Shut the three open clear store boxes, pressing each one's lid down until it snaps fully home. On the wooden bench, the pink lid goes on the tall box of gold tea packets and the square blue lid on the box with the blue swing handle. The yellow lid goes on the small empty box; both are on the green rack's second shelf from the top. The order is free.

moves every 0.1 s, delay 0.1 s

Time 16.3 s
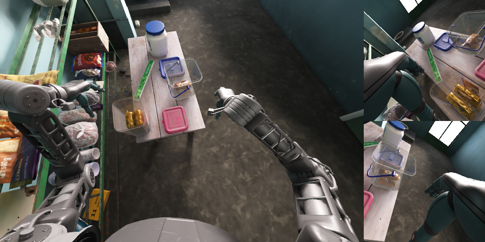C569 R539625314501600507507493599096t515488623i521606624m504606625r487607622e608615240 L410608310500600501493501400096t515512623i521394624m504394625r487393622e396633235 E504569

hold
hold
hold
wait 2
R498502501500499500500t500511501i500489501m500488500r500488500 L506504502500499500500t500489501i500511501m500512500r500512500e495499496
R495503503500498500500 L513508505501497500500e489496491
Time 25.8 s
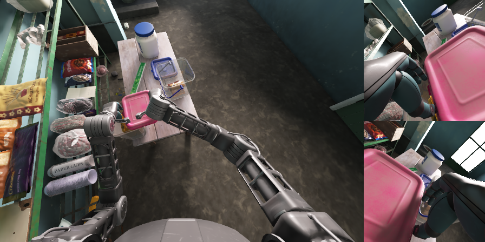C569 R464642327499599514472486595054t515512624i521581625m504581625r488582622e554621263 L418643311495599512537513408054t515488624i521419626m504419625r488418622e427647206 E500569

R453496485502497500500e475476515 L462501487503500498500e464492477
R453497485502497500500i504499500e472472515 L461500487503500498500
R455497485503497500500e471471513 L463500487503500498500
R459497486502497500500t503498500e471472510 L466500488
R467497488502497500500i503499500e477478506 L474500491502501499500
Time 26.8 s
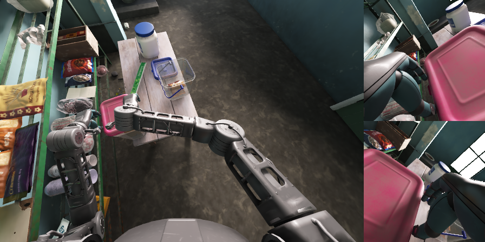C569 R437641320500598520469481593055t516511624i522581625m504581625r488582622e536603271 L392644302497598518539517410054t516488625i522419626m504419625r488418622e410643191 E500569

hold
R496502497e500497501 L504502500500500499500
R497508497498498501500t501500501e501494503 L504508500499500499500
R497512497e501493504 L504512500t503499499
R497514497e500494504 L504513500
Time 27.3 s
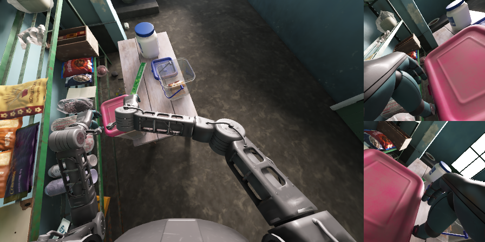C569 R437642320500598519468482593054t515512624i521581625m504581625r488582622e536602271 L392646302497599517540517410054t516488625i522418625m504419625r488418622e411643191 E500569

R497511498499498500500t501500500i502500500e500495503 L504511501i502500501
R498507499e500494503 L505508503t502499500
R499504502e501494503 L506504506i501500501
R500501505t501500500 L507501509
R500501505 L507500509499501500500
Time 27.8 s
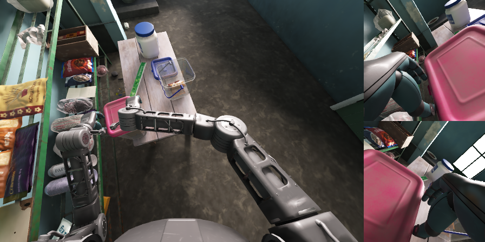C569 R438648321500598518468483593054t515512625i521581625m504581625r488582622e536599273 L392651303497599516540516410054t515487624i521419626m504419625r488418622e412643190 E500569

R500502504499499501500 L506500507
R499504502498499502500i502500501 L505500505498501500500
R499505501497499502500t501500499 L505500504498501501500t503499501
R499505500497498502500 L505500504498501502500
R498505500497498502500i501501500 L504501503498501502500
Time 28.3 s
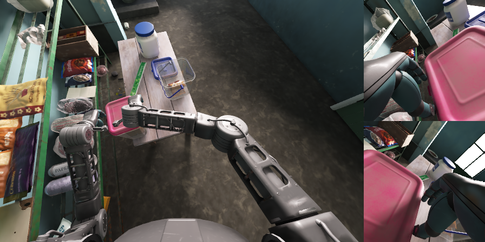C569 R439649323498599515468486594054t515512624i521580626m504581625r488582622e537599273 L394651305495599513540514409054t515488624i521419626m504419625r488418622e412644193 E500569

R498505499497499502500 L504501503497501501500
R497505499497499502500 L503501502
R498503499498499502500t502500500i502502499 L504500503498501500500i503498500
L504501502499501500500t503499500
hold
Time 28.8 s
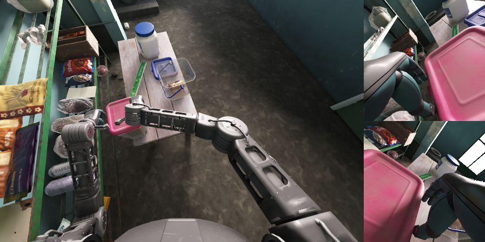C569 R439652323496599511468488594054t515512624i521581625m504581625r488582622e538601273 L394652305493599509540511409054t515488625i521419626m504419625r488418622e411644196 E500569

Li503498500
Rt501500501
Ri502501501
Rt501495501i502507501m500505501r500505500 L504500501t503505499i502492499m500495500r500495500
R503499500t501494500m500505500 L500500499i502491499
R507498502t501493500i502508500 L495499497t503506500i502491500
